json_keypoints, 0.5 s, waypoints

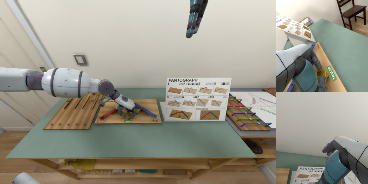R 689 -14 528, 0 0 -100, 99 -11 0, 119, tips 21 -14 152, 30 130 154, 6 130 155. L 551 229 40, -2 -1 -100, -31 95 0, 10, tips 24 -36 133, 26 -78 135, 9 -54 91. Base. Camera 210 30 570, 72 27 -63, 35 -94 0
{"right": {"points": [688.9, -13.4, 648.2, 619.7, -6.1, 528.2, 757.8, -21.5, 528.2], "thumb": [21.3, -13.6, 151.9], "index": [29.9, 129.6, 153.6], "middle": [5.8, 130.3, 154.5]}, "left": {"points": [553.9, 230.1, 160.4, 546.8, 243.5, 40.4, 556.0, 215.1, 40.4], "thumb": [24.0, -36.0, 132.7], "index": [26.2, -78.5, 134.6], "middle": [8.6, -54.1, 91.1]}, "base": [0.0, 0.0, 0.000]}

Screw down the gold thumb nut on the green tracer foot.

{"right": {"points": [689.1, -13.5, 647.9, 620.1, -6.3, 527.9, 758.3, -21.3, 527.9], "thumb": [21.2, -13.5, 151.9], "index": [30.0, 129.5, 153.6], "middle": [5.7, 130.2, 154.5]}, "left": {"points": [551.8, 223.1, 155.5, 555.9, 233.8, 35.6, 546.7, 216.0, 35.4], "thumb": [25.2, -42.5, 130.5], "index": [27.1, -73.2, 132.6], "middle": [8.6, -53.9, 83.3]}, "base": [0.1, -0.1, 0.000]}
